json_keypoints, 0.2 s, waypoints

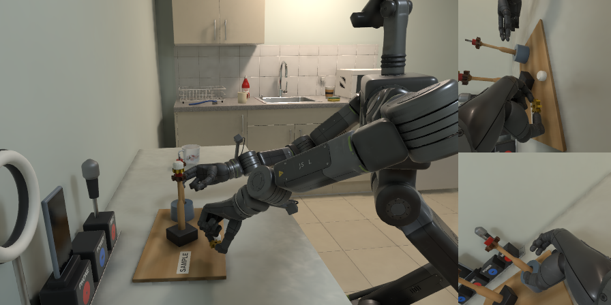R 556 250 95, 16 96 -21, 99 -16 0, 42, tips 15 18 124, 24 75 125, 6 75 125, -10 40 67, -22 39 60. L 406 463 36, 36 35 -87, -73 69 -2, 12, tips 17 -27 107, 18 -64 108, 6 -44 69, -10 -41 62, -21 -40 56. Base. Camera 146 1078 453, 32 -91 -27, -95 -33 -1
{"right": {"points": [537.2, 134.6, 119.8, 525.7, 255.3, 94.5, 586.8, 245.3, 94.6], "thumb": [15.1, 18.1, 124.2], "index": [23.6, 75.1, 125.4], "middle": [6.0, 75.0, 125.3], "ring": [-9.7, 40.4, 66.6], "little": [-21.7, 38.9, 59.9]}, "left": {"points": [363.3, 420.9, 140.0, 394.3, 474.2, 35.9, 417.6, 452.1, 36.4], "thumb": [17.0, -27.0, 106.7], "index": [17.5, -64.4, 107.7], "middle": [6.3, -43.8, 68.9], "ring": [-9.9, -40.5, 61.6], "little": [-20.9, -39.8, 56.1]}, "base": [0.0, 0.0, 0.000]}

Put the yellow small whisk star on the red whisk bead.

{"right": {"points": [537.0, 134.6, 119.8, 525.3, 255.3, 94.4, 586.6, 245.3, 94.6], "thumb": [15.2, 17.8, 124.3], "index": [23.7, 74.5, 125.5], "middle": [6.0, 75.2, 125.4], "ring": [-9.7, 40.0, 66.4], "little": [-21.5, 38.9, 60.0]}, "left": {"points": [369.0, 408.1, 184.0, 403.9, 457.4, 79.8, 418.5, 443.8, 80.2], "thumb": [17.3, -35.5, 103.8], "index": [18.8, -54.7, 104.0], "middle": [6.3, -43.8, 65.9], "ring": [-9.9, -40.6, 59.3], "little": [-21.0, -39.8, 54.6]}}
